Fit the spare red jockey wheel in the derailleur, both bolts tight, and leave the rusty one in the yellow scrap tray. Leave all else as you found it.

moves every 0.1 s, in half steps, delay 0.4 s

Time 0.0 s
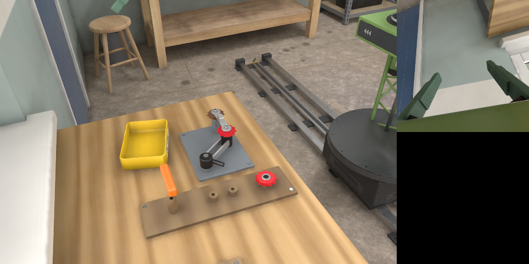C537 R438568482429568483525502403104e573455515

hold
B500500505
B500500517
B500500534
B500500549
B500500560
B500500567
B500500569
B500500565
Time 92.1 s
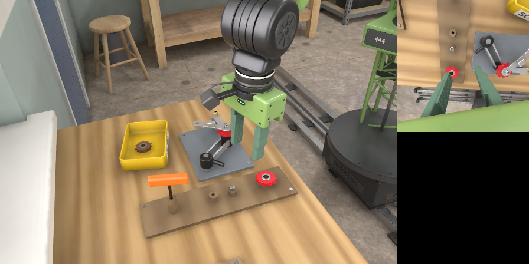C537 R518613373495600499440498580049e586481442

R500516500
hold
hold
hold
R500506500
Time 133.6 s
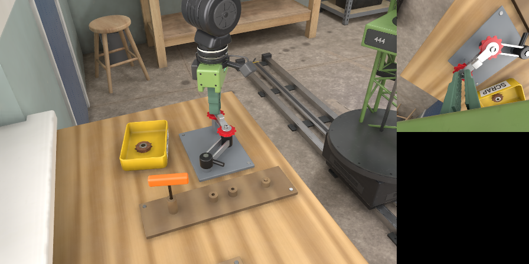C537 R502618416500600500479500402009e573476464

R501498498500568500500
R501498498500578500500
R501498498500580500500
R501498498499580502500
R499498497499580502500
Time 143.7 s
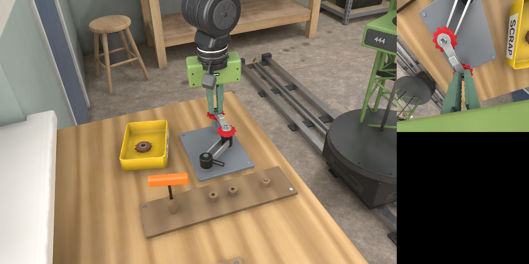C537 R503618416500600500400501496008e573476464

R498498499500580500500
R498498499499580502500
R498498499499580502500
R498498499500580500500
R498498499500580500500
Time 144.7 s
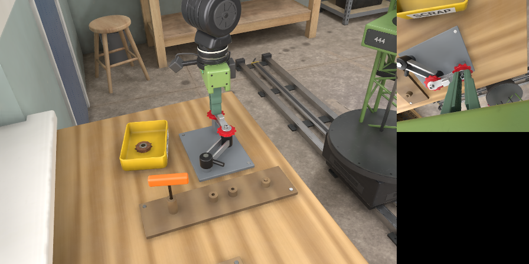C537 R503618416500600501490499600008e573476463

R498498499499580502500
R498498499499580502500
R498498499500580500500
R498498499500580500500
R498498499499580502500
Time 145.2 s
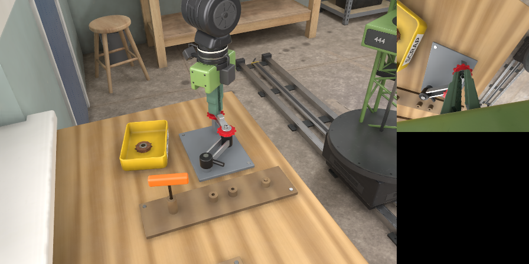C537 R503618416500600500562499579008e573476463

R498498499499580502500
R500498500500580500500
R500498500500582500500
R500498500500580500500
R500498500500574500500
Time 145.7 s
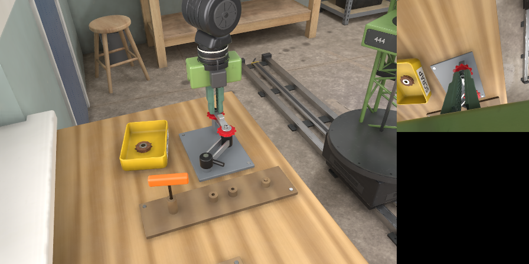C537 R503618416500600500600500507008e573476464

R500498500500566500500
R500498500500542500500
R500498500500516500500
hold
hold
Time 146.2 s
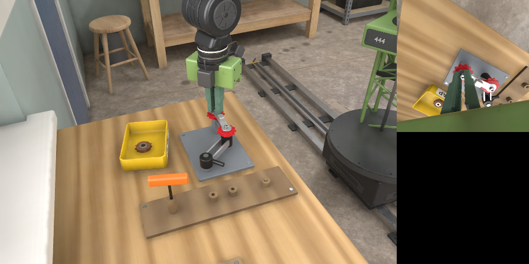C537 R503618416500600500584500445008e573476464

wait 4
R500496500500500500510
R500496500500500500507
hold
hold
R500496500
R500482500
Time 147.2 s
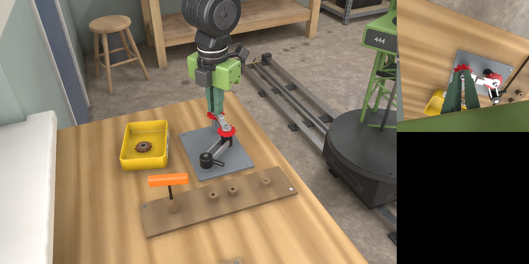C537 R503618416500600500576500435008e573476464

R499464497
R498446492
R493442480500488500514
R486460463500460500500
R479480447500436500500
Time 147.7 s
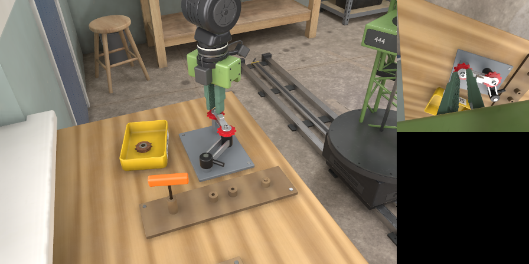C537 R502616416500600500576500435016e574475464

R476494436502424501500
R475496429500418500500
R473500424500418500500
R472500427500418500500
R472500427500418500500
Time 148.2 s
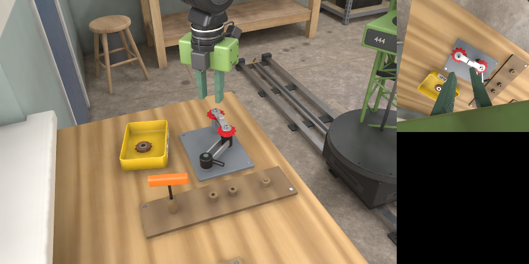C537 R500604408500600500591500458030e576474463

R473500426500418500500
R473498424498418499500
R473498426498418499500
R470500426499420502500
R473500426499420502500
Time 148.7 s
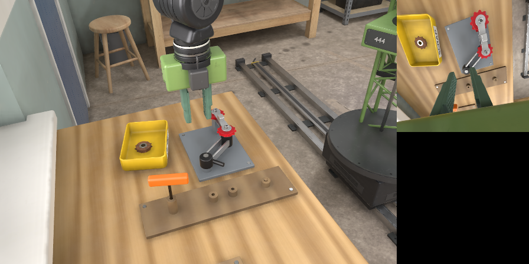C537 R492604388500600501594500533030e572486451

R473500428500418500500
R476500436500422500500
R481502451500436500500
R487502465498454499500
R490508476498478499500
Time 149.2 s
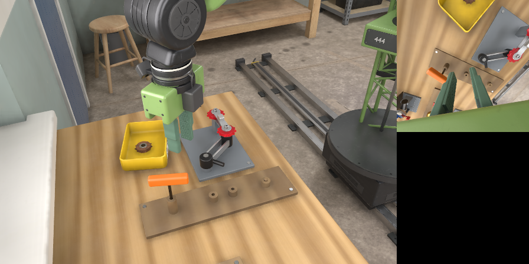C537 R484603366500600501538499592030e567506437

R493510484499494502500
R498504492
hold
hold
hold
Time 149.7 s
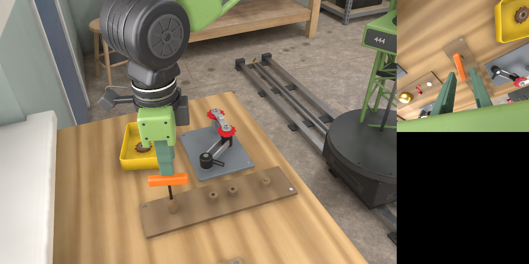C537 R480604355500600500496500600030e564518431

hold
hold
R498502499
hold
hold
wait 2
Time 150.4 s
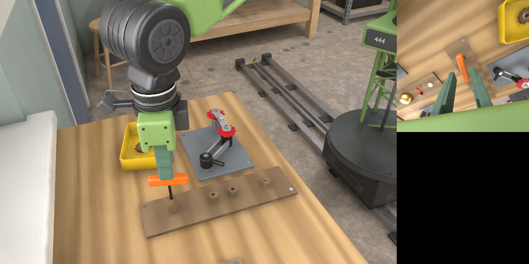C537 R480604355500600500496500600030e564518431

R499512502
R499526502
R500540500
R500546500
R500550500
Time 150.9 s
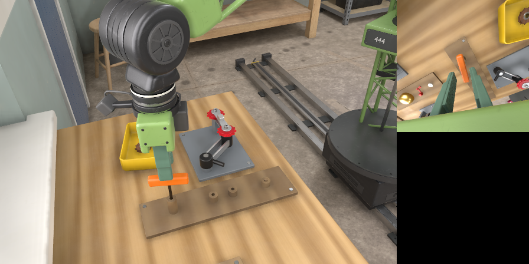C537 R480605355500600500496500600030e564518431

R500548500
R500540500
R500530500
hold
R500504500
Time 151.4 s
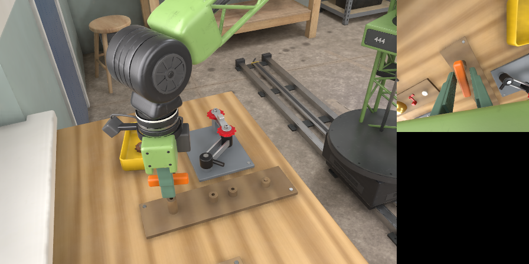C537 R480618355500600500496500600030e562523430

R500500500500500500470
hold
hold
hold
hold
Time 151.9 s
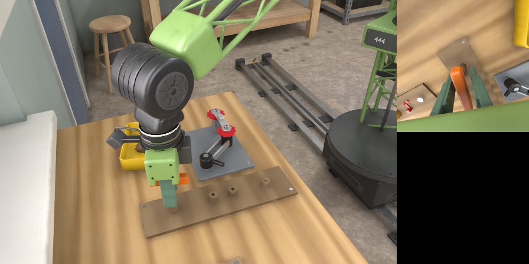C537 R480622355500600500496500600027e562525429

hold
R500484500
R500464500
R500446500
R501438503
R503428506
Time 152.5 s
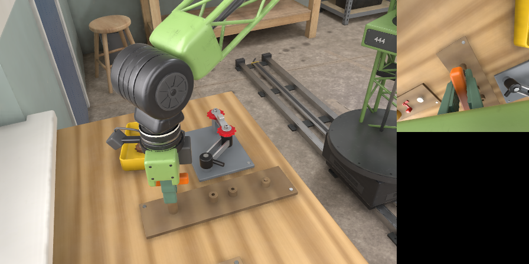C537 R480621355500600500496500600014e562524429

R506428515501496498500
R509452525501470498500
R513478539500442500500
R519492552500428500500
R521496557500424500500
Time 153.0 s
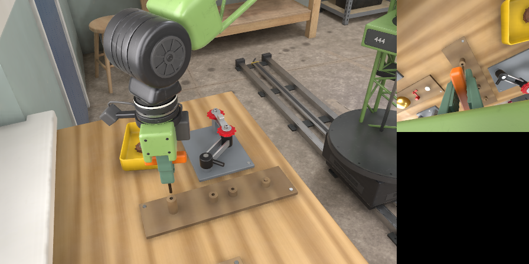C537 R480605356500600500496500600014e564516432

R523500558501424498500
R525500559501424498500
R522502560500424500500
R522498560500424500500
R522500560501424498500
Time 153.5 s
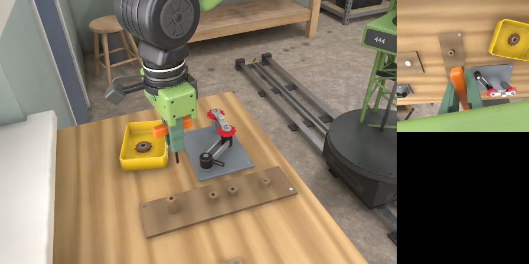C537 R484601367500600500448500585014e568503439

R522500560501424498500
R522500560500424500500
R524500561500424500500
R524500561500424500500
R522500560501424498500
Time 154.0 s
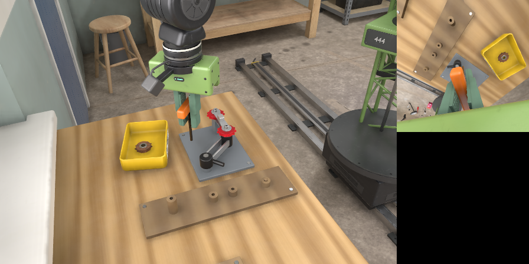C537 R490601383500600500405500530014e572488449

R522498560501424498500
R522502560500424500500
R523500558500424500500
R521500553502424501500
R515500543502424501500
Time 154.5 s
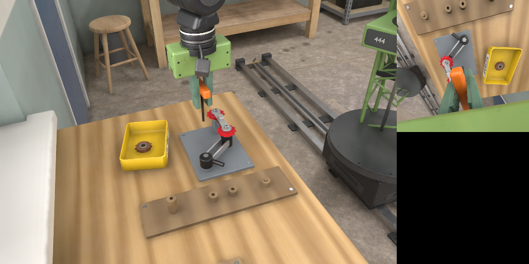C537 R496601399500600500408500460014e575477458

R511500529501424498500
R506502515501428498500
R503500504500434500500
R500498500500450500500
R498500499500468500500
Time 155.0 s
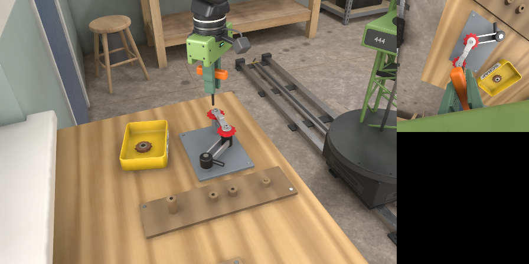C537 R502601415500600500464500407014e579469467

R498500499500484500500
hold
hold
hold
R500504500500492500500
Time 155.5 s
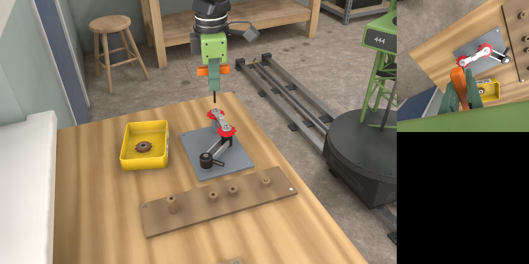C537 R502601416500600501508501400014e579468467

R502508501500482500500
R502514501500468500500
R503516499500460500500
R501514498500468500500
R500510500500482500500
